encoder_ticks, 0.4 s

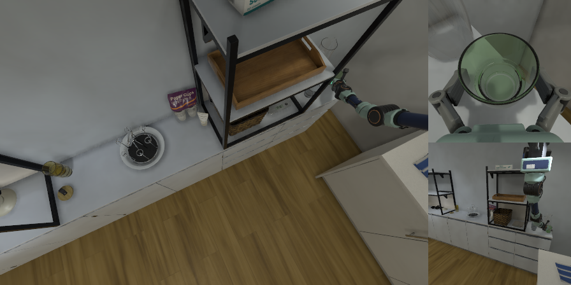R joints 16 27 34 -85 -18 -85, 578 -247 45, 69 -53 -50, -61 -79 0, 96. Torso joints 402. Base. Camera 132 838 1224, 30 -11 -95, -43 -90 -3
2235,2351,2431,1084,1838,1083,96,402,0,0,2048

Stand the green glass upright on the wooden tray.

2234,2349,2435,1091,1837,1076,56,402,0,0,2048
